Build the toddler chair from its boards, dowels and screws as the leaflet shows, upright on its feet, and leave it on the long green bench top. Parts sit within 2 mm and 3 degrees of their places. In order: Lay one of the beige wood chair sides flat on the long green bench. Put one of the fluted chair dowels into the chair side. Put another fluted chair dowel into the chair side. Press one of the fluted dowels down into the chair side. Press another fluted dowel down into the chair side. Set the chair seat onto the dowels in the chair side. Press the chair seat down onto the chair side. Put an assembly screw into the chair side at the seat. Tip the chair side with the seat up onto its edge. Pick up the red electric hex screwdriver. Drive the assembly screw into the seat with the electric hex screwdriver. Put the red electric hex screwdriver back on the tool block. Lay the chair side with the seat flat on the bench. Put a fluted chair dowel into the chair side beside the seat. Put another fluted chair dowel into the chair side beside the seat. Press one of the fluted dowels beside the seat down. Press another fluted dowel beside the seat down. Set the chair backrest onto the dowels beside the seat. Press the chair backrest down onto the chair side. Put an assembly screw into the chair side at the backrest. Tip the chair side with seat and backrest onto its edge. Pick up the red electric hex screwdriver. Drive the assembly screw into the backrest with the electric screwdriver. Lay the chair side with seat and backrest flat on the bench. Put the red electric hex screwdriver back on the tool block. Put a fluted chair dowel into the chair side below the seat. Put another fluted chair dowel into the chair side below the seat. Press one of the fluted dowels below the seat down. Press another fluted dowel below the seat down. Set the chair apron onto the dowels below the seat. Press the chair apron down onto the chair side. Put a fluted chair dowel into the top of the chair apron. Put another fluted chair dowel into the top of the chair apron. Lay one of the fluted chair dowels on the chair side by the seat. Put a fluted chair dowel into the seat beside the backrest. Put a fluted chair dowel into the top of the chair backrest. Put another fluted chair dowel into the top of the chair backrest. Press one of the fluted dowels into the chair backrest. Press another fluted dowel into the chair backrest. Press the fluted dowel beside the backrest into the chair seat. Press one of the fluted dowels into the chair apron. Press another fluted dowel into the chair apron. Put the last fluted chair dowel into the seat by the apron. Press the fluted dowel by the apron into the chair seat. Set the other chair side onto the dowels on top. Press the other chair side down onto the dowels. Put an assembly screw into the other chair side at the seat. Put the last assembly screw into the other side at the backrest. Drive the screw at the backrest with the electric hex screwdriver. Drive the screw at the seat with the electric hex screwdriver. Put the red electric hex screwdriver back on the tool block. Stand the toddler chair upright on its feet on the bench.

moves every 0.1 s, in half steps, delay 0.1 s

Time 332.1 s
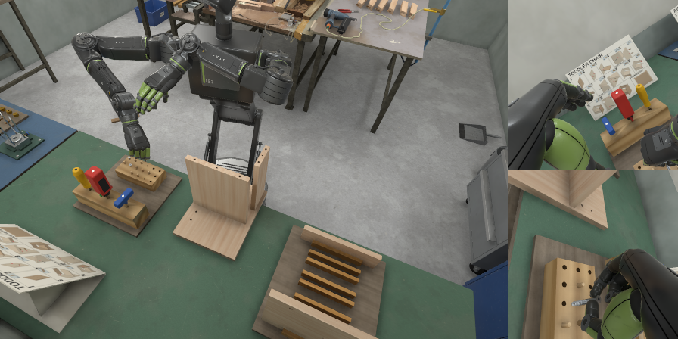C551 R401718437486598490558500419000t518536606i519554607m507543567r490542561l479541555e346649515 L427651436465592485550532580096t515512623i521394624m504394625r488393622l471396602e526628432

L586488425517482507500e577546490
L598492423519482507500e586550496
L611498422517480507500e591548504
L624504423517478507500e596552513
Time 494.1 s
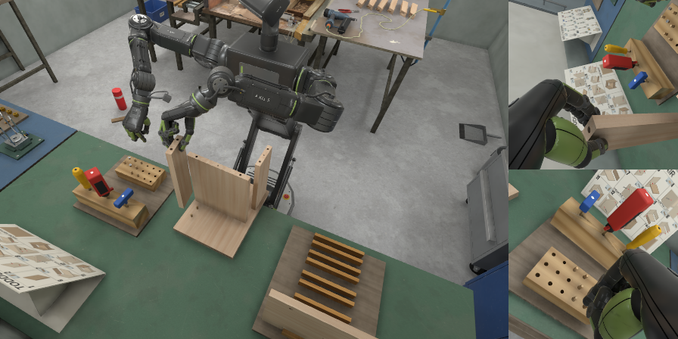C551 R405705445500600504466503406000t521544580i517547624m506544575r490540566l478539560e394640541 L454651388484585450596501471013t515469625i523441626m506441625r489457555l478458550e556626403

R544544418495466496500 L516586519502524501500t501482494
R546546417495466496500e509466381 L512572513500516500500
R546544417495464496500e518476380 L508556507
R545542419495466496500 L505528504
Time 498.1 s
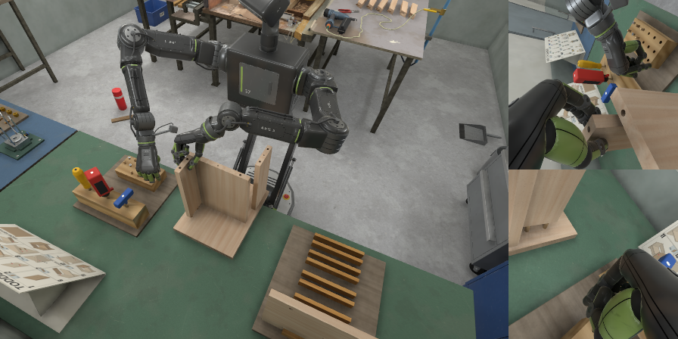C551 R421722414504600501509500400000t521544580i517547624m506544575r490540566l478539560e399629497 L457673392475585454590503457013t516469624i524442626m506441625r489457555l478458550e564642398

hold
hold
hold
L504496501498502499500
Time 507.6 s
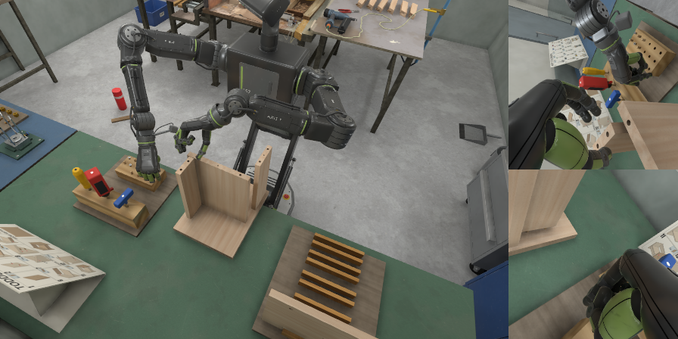C551 R421722414504600501509500400000t521544580i517547624m506544575r490540566l478539560e399629497 L461665398474585454590504457042t518480625i524422626m506424626r490460566l479461559e568638399

Lt546444468i502446478m499441489r495449553l492479540
Lt518437457i501460477m498442476r493405530l482437537
Lt489449462i500479483m498464478r495413499l480419509
Lt486473480i500490490r498453482l486443487
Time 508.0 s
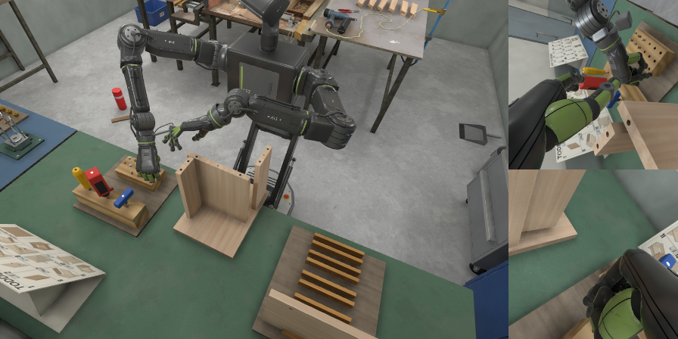C551 R421722414504600501509500400000t521544580i517547624m506544575r490540566l478539560e399629497 L461665398474585454590504457039t572414586i526364604m505356612r484387619l466419605e568638399

Lt492493496i499499499m499498497l496480486
Lt500508507i494521518m499522515r500506504l499498497
Lt494522513i491554530m499569519r502543516l502516510
Lt483535511i492580522m501597486r505585497l512558510
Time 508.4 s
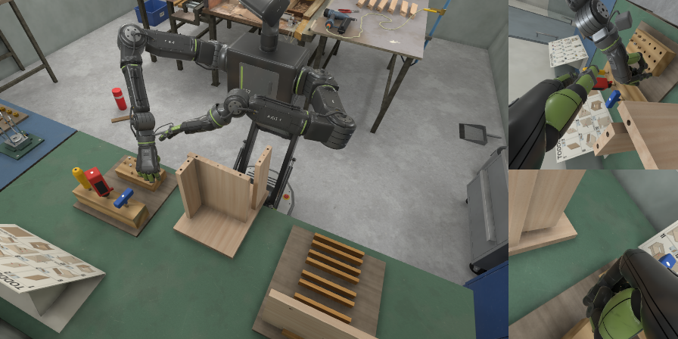C551 R421722414504600501509500400000t521544580i517547624m506544575r490540566l478539560e399629497 L461665398474585454590504456021t559403581i522371611m504364616r483368609l458383590e568638399

Lt470542500i497565508m503577457r506583460l519575480
Lt471536493i500535498m501535457r504548451l515555459
Lt482522494m501507480l510518463
Lt490510497i500502499m501502493
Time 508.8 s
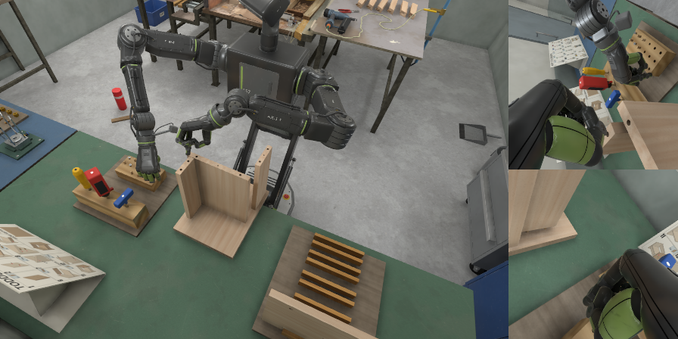C551 R421722414504600501509500400000t521544580i517547624m506544575r490540566l478539560e399629497 L461665398474585454590504457000t527450584i517445626m506456581r490460574l477461568e568638399

Lt496504498i500504499m501500495r501500494
L500496496507496503500i501506499m500500496l500500499
L497494486519488506500i500503499
L494494478527484507500i500503499
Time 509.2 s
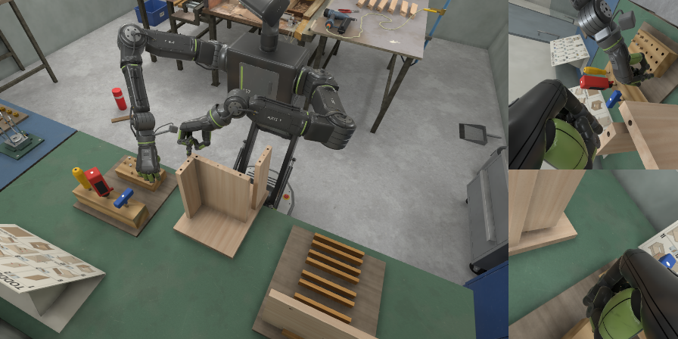C551 R421722414504600501509500400000t521544580i517547624m506544575r490540566l478539560e399629497 L460665397474587457591507459000t521456581i517451625m506456575r490460567l478461560e568638399

L493496475529482507500
L494496476529482507500
L494494476531482508500
L494494476530480510500
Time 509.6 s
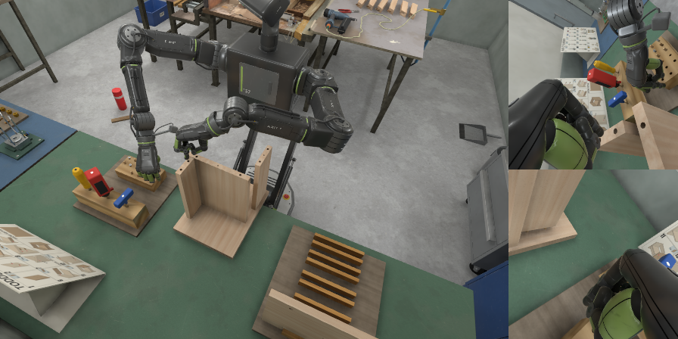C551 R421722414504600501509500400000t521544580i517547624m506544575r490540566l478539560e399629497 L458665392474593474595519474000t521456580i517453624m506457574r491460566l478461560e567641398

L494494478529480509500
L494494476529482507500
L494494476529482507500
L494496478529482509500
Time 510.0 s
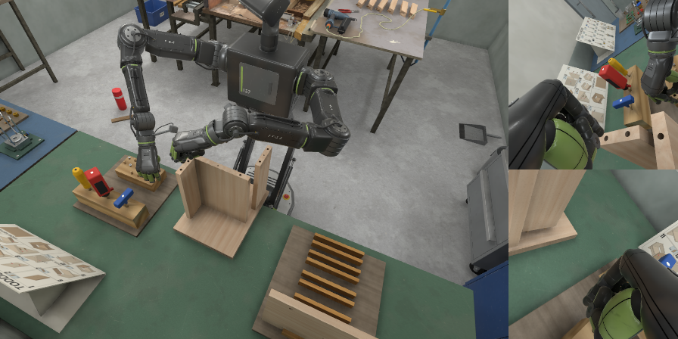C551 R421722414504600501509500400000t521544580i517547624m506544575r490540566l478539560e399629497 L456664387471595492596528494000t521456580i517453624m506457574r491460566l478461560e565644398

L494496478529480509500e494506500
L497496481523484507500
hold
hold
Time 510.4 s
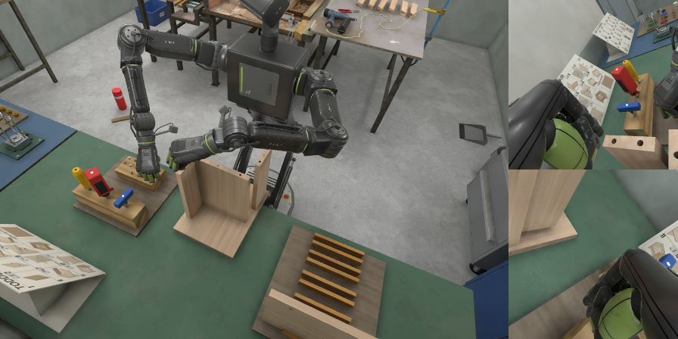C551 R421722414504600501509500400000t521544580i517547624m506544575r490540566l478539560e399629497 L454663384467594505594533510000t521456580i517453624m506457574r491460566l478461560e565646398

L504498501500500500500
hold
hold
Re496508500
Re490518509
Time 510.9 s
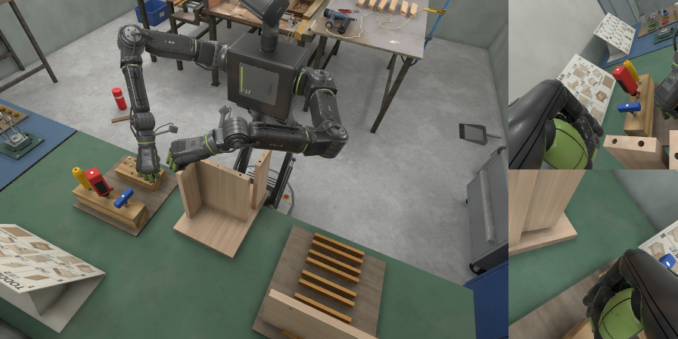C551 R421722414504600501509500400000t521544580i517547624m506544575r490540566l478539560e399629497 L454663383466594506594533511000t521456580i517453624m506457574r491460566l478461560e565646398

Re486530514
hold
hold
hold
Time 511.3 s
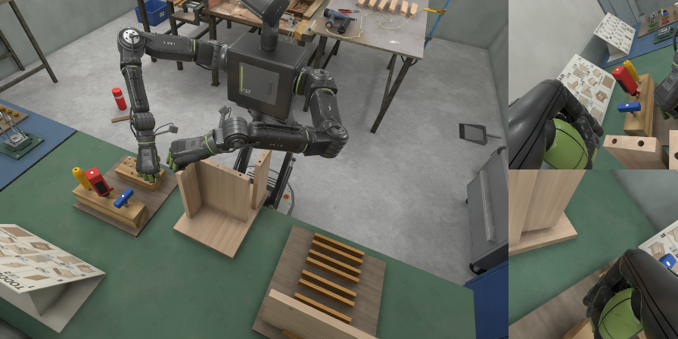C551 R421722414505600501509500400000t521544580i517547624m506544575r490540566l478539560e397634500 L454663383466594506594533511000t521456580i517453624m506457574r491460566l478461560e565646398

R500494506500502500500
R488474536499514502500e497476533
R472452569499528502500e497456568
R466442584501534503500e492466594 L502496505
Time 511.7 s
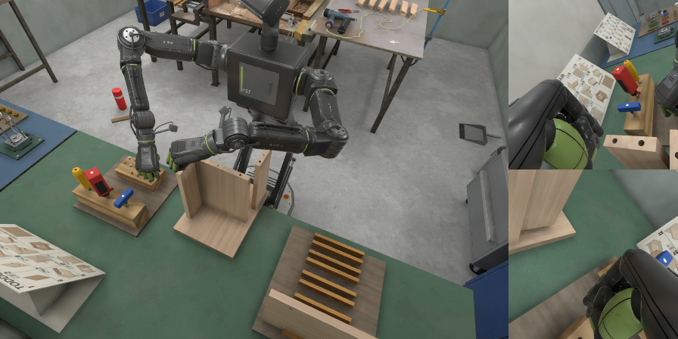C551 R420720416504600500505500400000t521544580i517547624m506544575r490540566l478539560e396632503 L454664383466594506594533511000t521456580i517453624m506457574r491460566l478461560e565646398

R465442587501536503500e492490605
R464442585501536503500e495508610
R463442582503536503500e498520611
R463442582503536503500e502542608
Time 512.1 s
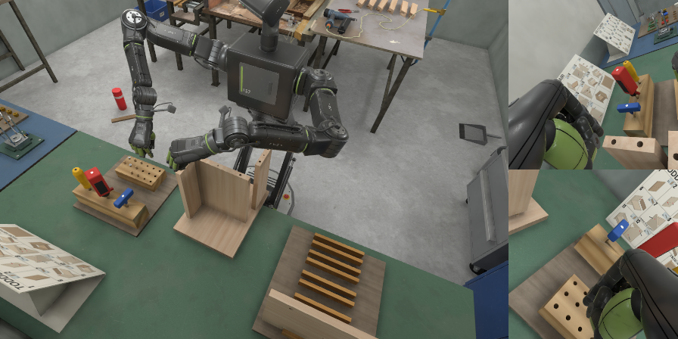C551 R411708435502600499479499402000t521544580i517547624m506544575r490540566l478539560e395629526 L454663384466594506594533511000t521456580i517453624m506457574r491460566l478461560e565646398

R464444585503536503500e505572605
R464442585502536505500e509610590
R465442583503536503500e512648567
R465442583503536503500
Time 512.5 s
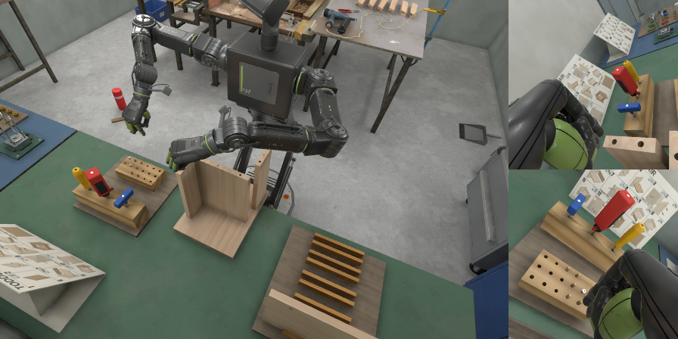C551 R402696452499600499454499411000t521544580i517547624m506544575r490540566l478539560e396646550 L454663384466594506594533511000t521456580i517453624m506457574r491460566l478461560e565646398

R471442579505534504500
R498436549500526504500
R528432511494516504500
R553446470492500503500
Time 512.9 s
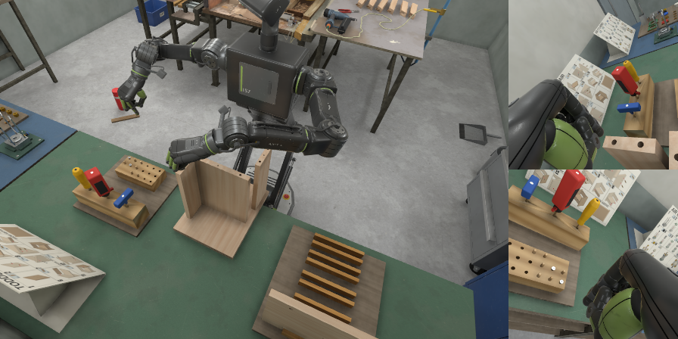C551 R397683467497600499435497424000t521544580i517547624m506544575r490540566l478539560e399668554 L454663384466594506594533511000t521456580i517453624m506457574r491460566l478461560e565646398

R568466439493486501500
R573478426491480501500e502338468
R574482424489480500500e509362450
R574482424487480499500e515388437
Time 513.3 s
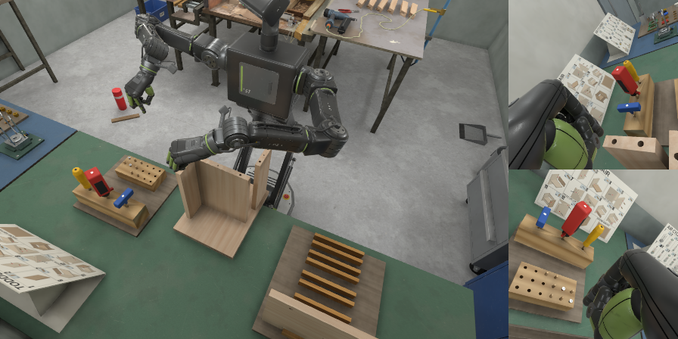C551 R409675456494600492439491422000t521544580i517547624m506544575r490540566l478539560e397638550 L454663383466594506594533511000t521456580i517453624m506457574r491460566l478461560e565646398

R574480422487478499500e518406428
R574480422489478500500e519424421
R574480422489478500500
R573480421487478499500
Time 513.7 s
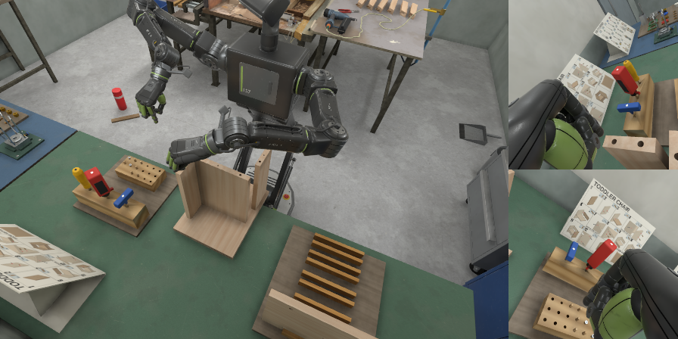C551 R425672439496599484451484414000t521544580i517547624m506544575r490540566l478539560e401616534 L454663384467594506594533511000t521456580i517453624m506457574r491460566l478461560e564646398

R573480421487480499500e516470416
R573480421487480499500
R573480421487480499500
R572480423487478501500e519494419
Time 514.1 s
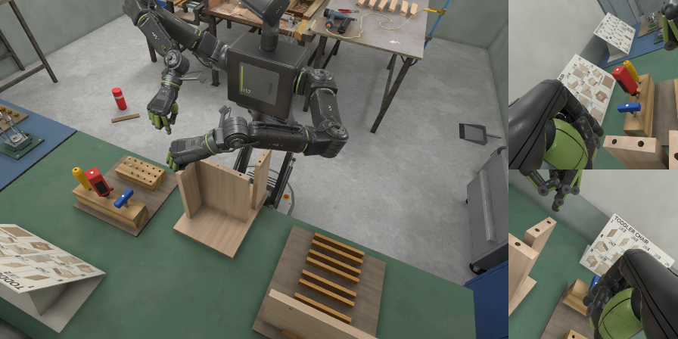C551 R440668421498597476464477409000t521544580i517547624m506544575r490540566l478539560e406607516 L454663383467594506594533511000t521456580i517453624m506457574r491460566l478461560e564646398

R572480423487478501500e513510419
R570480422487480499500e516516418
R566482427489482500500e517520425
R542486454491488501500e508518454
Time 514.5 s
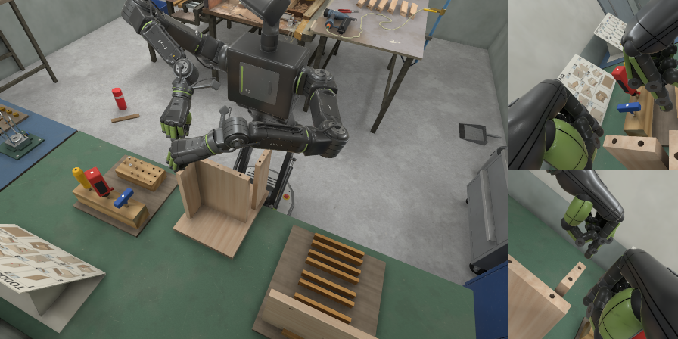C551 R456665404502595469479470407000t521544580i517547624m506544575r490540566l478539560e410607499 L454663383466594506594533511000t521456580i517453624m506457574r491460566l478461560e565646398

R515492484496496500500
hold
hold
hold
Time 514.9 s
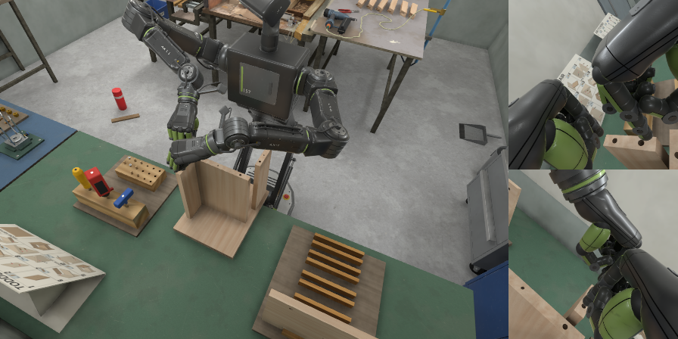C551 R461663398504594466483467407000t521544580i517547624m506544575r490540566l478539560e412608493 L455663383466594506594533511000t521456580i517453624m506457574r491460566l478461560e565646398

hold
R499498502
R497498501
hold
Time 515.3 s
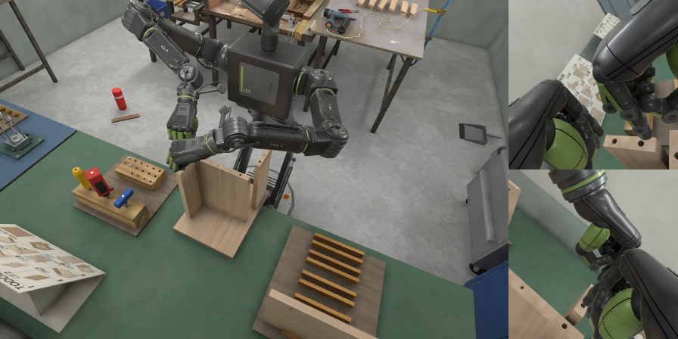C551 R461663398504594466483467407000t521544580i517547624m506544575r490540566l478539560e412609493 L455663383466594506594533511000t521456580i517453624m506457574r491460566l478461560e565646398

hold
hold
R498516499 L500514500
R495530496 L498530499
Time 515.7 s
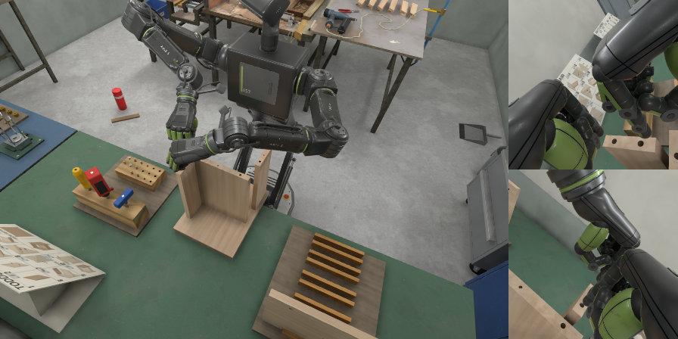C551 R460663398504594466483467407000t521544580i517547624m506544575r490540566l478539560e411609493 L454664383466594506594533511000t521456580i517453624m506457574r491460566l478461560e565646398

R497530497 L498532499
R501520498 L499520502
R502516501 L501516503
R503516503 L503518503
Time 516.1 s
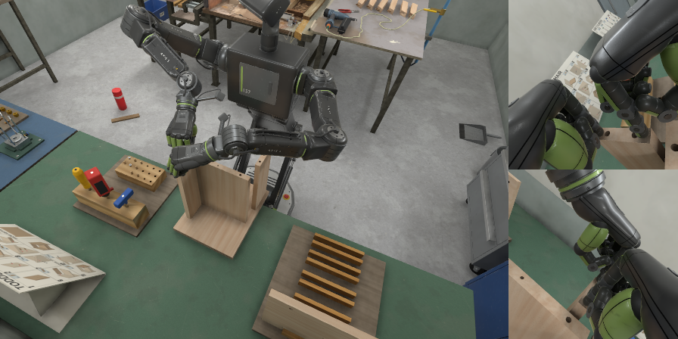C551 R459669397504594465483466407000t521544580i517547624m506544575r490540566l478539560e411612491 L454669383466594506594533511000t521456580i517453624m506457574r491460566l478461560e565649398

R501522503 L501524503
R500526500 L500530500
R500532500 L498538499i500499500
R500536500 L500542500i500498501
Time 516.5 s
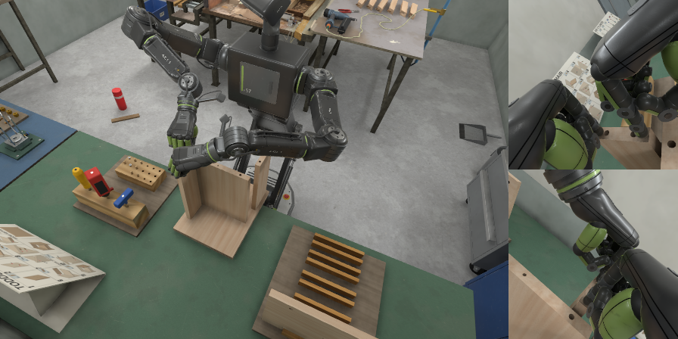C551 R460671397503593464483465408000t521544580i517548625m506544575r490540566l478539560e410613490 L454671383465593505593535511000t521456580i517453624m506457574r491460566l478461560e565651398

R500540500 L499548502
R501544498 L497552501
R500542496i500499500 L496550500
R500540496
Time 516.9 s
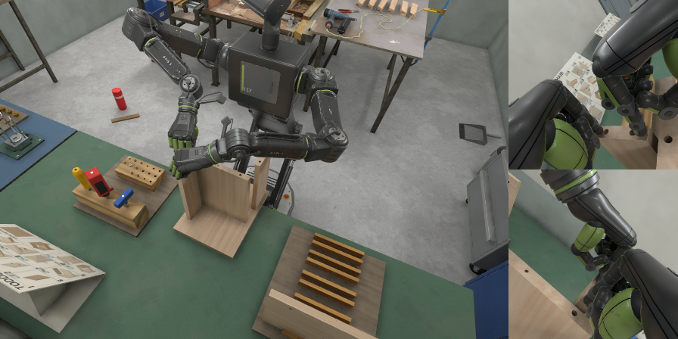C551 R460672398503593462483463408000t521544580i517550625m506544575r490540566l478539560e409614490 L455672383463593504592536511000t521456580i517451625m506457574r491460566l478461560e566653397

Ri500498499 L494548500
Ri501497499
R500540496
R501544498i501496499 L497552503
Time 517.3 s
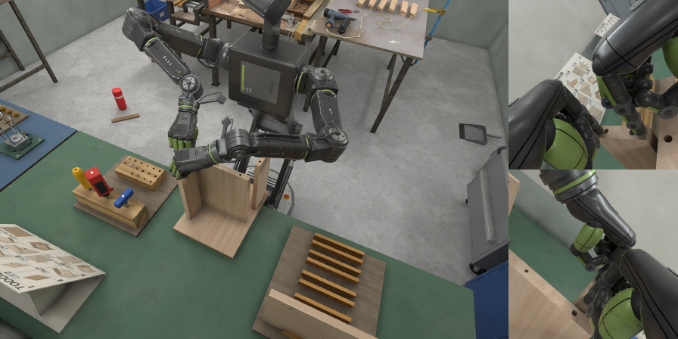C551 R460672397503592462483463409000t521544580i517550625m506544575r490540566l478539560e409615490 L455672383463593504592537511000t521456580i517451625m506457574r491460566l478461560e566653397

R504550501 L498558506
R505552504 L499560508i500501500
R506554502i501495498 L497564507
R500552494 L493564501
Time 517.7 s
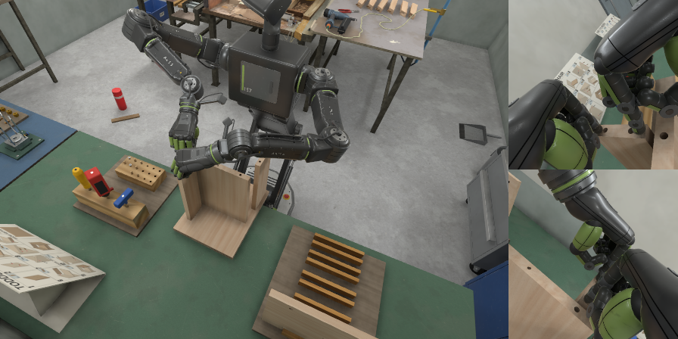C551 R460673398503592461483462409000t521544580i516552626m506544575r490540566l478539560e409615490 L455673384462592504592537512000t521456580i516448626m506457574r491460566l478461560e567654397

R495504491500500500500i501492497 L495504491500500500500i501505498
Ri502489496 Li501506498
Ri502487495 Li501507497
R502508505i501495498 Li501504498
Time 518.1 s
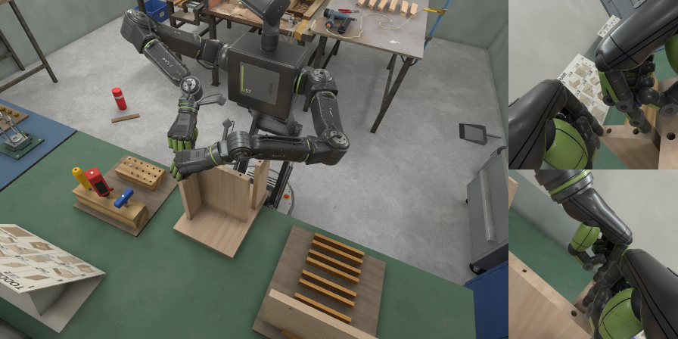C551 R459672397502592460483461410000t521544580i518545623m506544575r490540566l478539560e409615490 L454673382461592504591539512000t521456580i517453624m506457574r491460566l478461560e568654397

R503508508i501495498 Li500502499
Ri501495498 Li500503499
R503480508 L502492505i500502500
R505438509 L501468509i501504499
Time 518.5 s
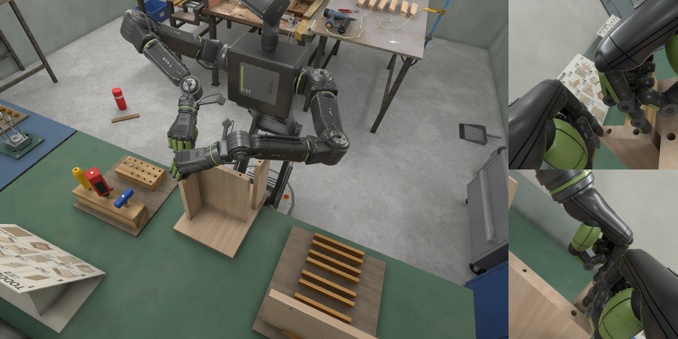C551 R459672397502592461483462409000t521544580i518544623m506544575r490540566l478539560e409615490 L455673382461592503592538512000t521456580i517452624m506457574r491460566l478461560e568654397

R505428509i499504502 L500458511i500503499
R505460509i499507503 L501474509500500500500i500498501
Ri499506502
hold
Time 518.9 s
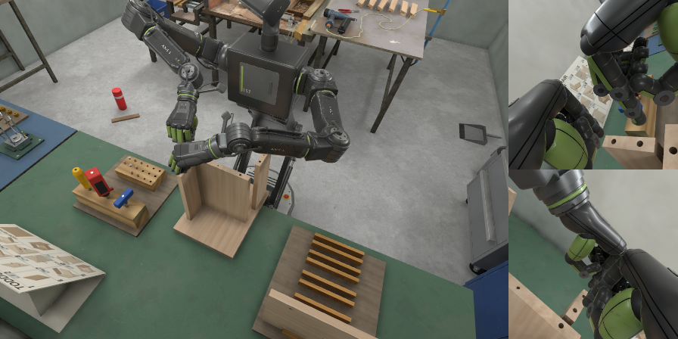C551 R460662399502592461483462409000t521544580i518545624m506544575r490540566l478539560e411609495 L454667384462592504592538512000t521456580i518455624m506457574r491460566l478461560e567651397

hold
L502498501
Ri500502501
hold
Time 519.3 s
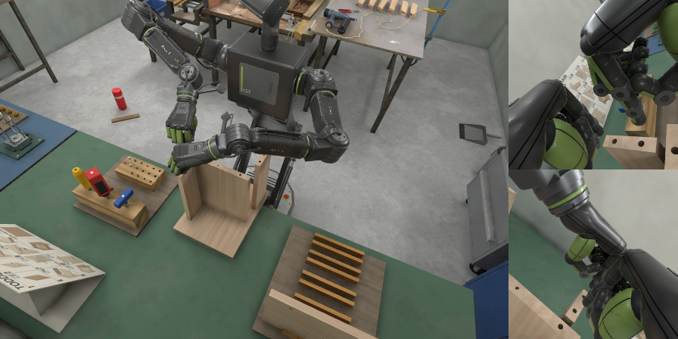C551 R460663398502592461483462409000t521544580i518546624m506544575r490540566l478539560e411609494 L454667383462592504592537512000t521456580i518453624m506457574r491460566l478461560e567651397

R503498503
Ri499501500
hold
hold
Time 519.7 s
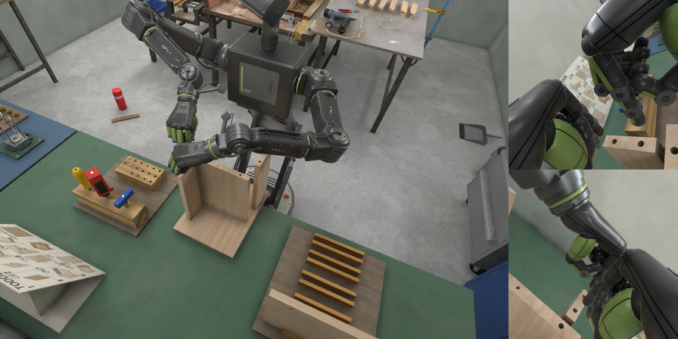C551 R460663399502592461483462409000t521544580i517546624m506544575r490540566l478539560e411609494 L454667383462592504592537512000t521456580i518453624m506457574r491460566l478461560e567651397

Ri500503501
Rt499500510i498512504
Rt498491530i497532505
Rt495467542i497548502
Rt495449531i499546497l501500500
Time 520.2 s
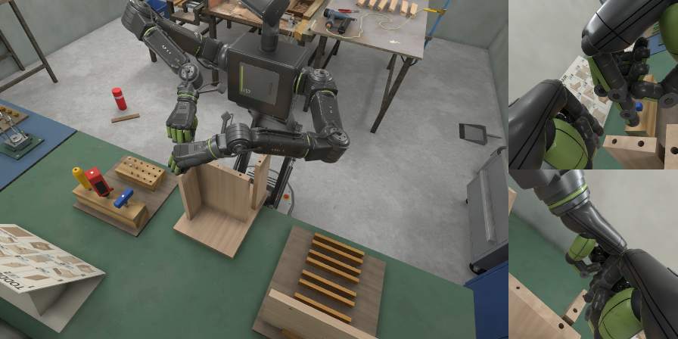C551 R460663398502592461483462409000t520543593i516559627m506544575r490540566l478539560e411609494 L454667383462592504592537512000t521456580i518453624m506457574r491460566l478461560e567651397

Rt497456512i501529495
Rt499474499
Ri501510497
Ri501510497
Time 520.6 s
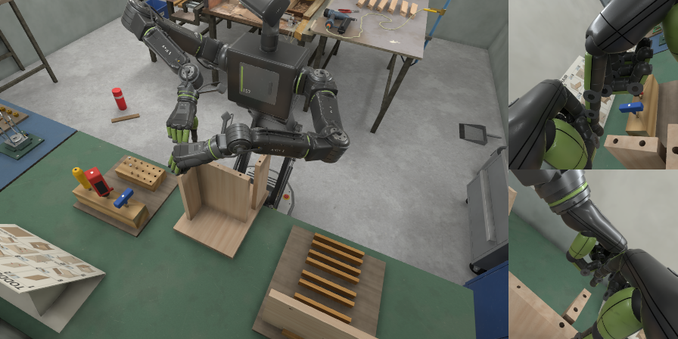C551 R460663399502592462483463409065t515492624i515599626m506544575r490540566l478539560e411609494 L454667383462592504592538512000t521456580i518453624m506457574r491460566l478461560e567651397

Ri501511496
Ri501512496e493510495
Ri502512496e482530491
Ri502512495e475548488
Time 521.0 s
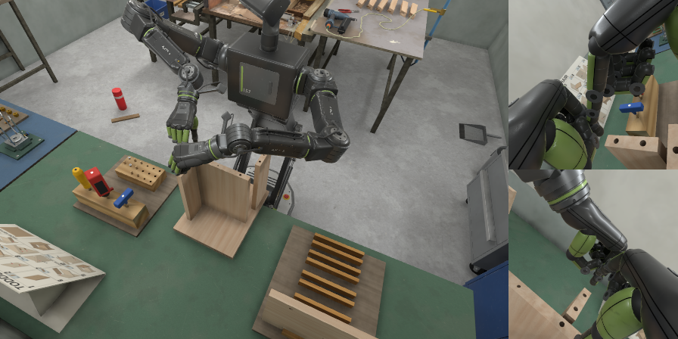C551 R460663399502592462483463409070t515488623i514602625m506544575r490540566l479539560e410609494 L455667383462592504592538512000t521456580i518453624m506457574r491460566l478461560e567651397

Ri502512495e474556485
R501494498i502512495e476558484
Ri502512496e478558485 Lt501501501
R501494498i503513496e483556484
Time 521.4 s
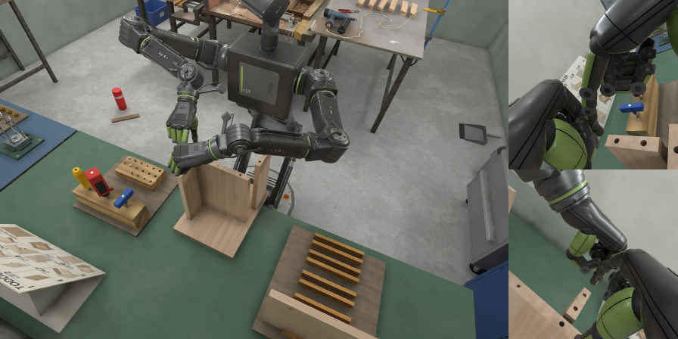C551 R460663399503593462483463409071t515488623i515603624m506544575r490540566l479539560e405620492 L455667383462592504592538512000t520456580i518453624m506457574r491460566l478461560e567651397

Re490540487 Lt502501501
Ri502512495
R501494498i502511495
hold
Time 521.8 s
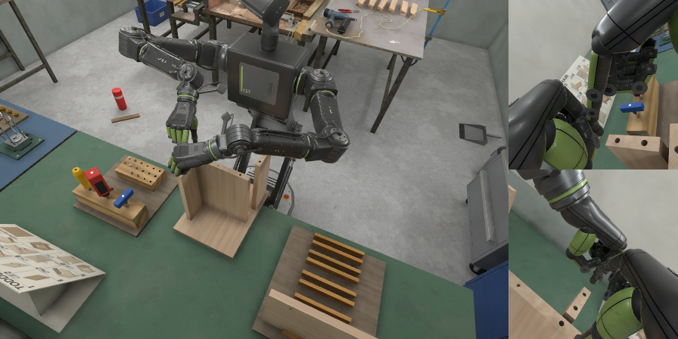C551 R460663399503593462483463409071t515488623i515603625m506544575r490540566l479539560e403628490 L455667382462592504592538512000t521456580i518453624m506457574r491460566l478461560e567651397

Ri502513494
R501494498t500502501i501506498
R480514507502496505500t500511501i500491500e493494519
R452542517507490509500t500512501i500489500e484486545
R433560527510486513500t500513501i499487500e482482560
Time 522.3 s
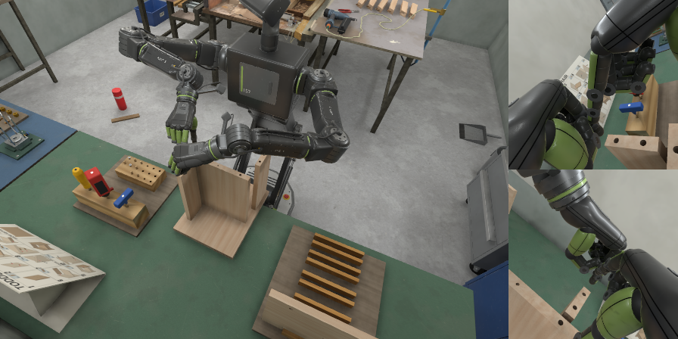C551 R458664399502593463485463408067t515491624i516600625m506544575r490540566l479539560e402628491 L455667383462592505592537512000t522456581i518453624m506457574r491460566l478461560e567651397

R428564529512484513500i499488500e484482561 Lt499500500
R430564530512484513500i500487500e493480551
R432564529512484513500t500502498i500488500e499478540
R432564529512484513500t500508499i500488500e497488533
